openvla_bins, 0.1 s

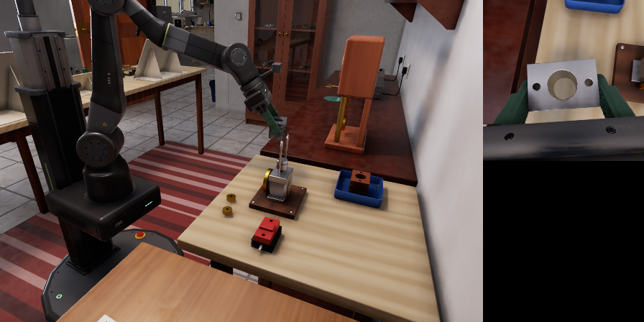R 106 -108 885, 54 79 29, -18 44 -88, 70. Base. Camera 448, 2 -89 -45

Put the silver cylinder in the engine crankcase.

128 120 110 128 133 129 138 128 128 128
